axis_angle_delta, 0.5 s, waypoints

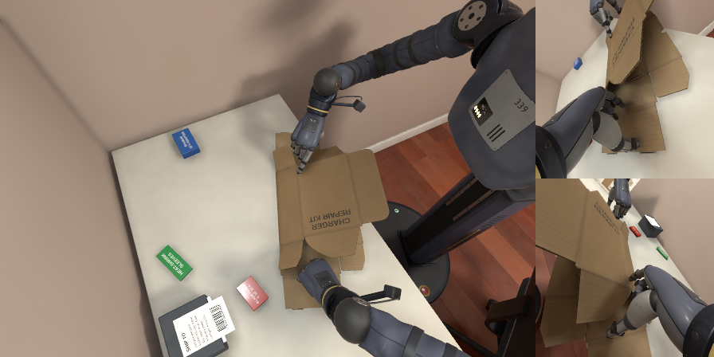R 458 -119 55, 1 5 -100, 53 85 4, 71, tips 15 -12 123, 11 105 123, 6 44 74, -10 40 67, -21 39 59. L 488 237 17, 4 1 -100, -25 97 0, 46, tips 15 -5 125, 15 -89 126, 6 -43 74, -10 -41 66, -22 -39 60. Base. Camera 622 381 776, -4 -52 -85, -100 9 0

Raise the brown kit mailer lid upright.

right position: -0.3 0.1 -1.6; rotation: -0.65 0.73 0.20 4.1; gripper: 5.6; thumb: 0.0 0.1 0.0; index: 1.2 -1.4 0.5; middle: 0.0 0.0 0.0; ring: 0.0 0.0 0.0; little: 0.0 0.0 0.0
left position: -0.2 0.5 -1.5; rotation: 0.64 0.77 -0.01 1.4; gripper: 4.5; thumb: 0.3 0.2 0.0; index: 0.2 0.5 0.1; middle: 0.0 0.0 0.0; ring: 0.0 0.0 0.0; little: 0.0 0.0 0.0
base: 0.0 0.0 0.0
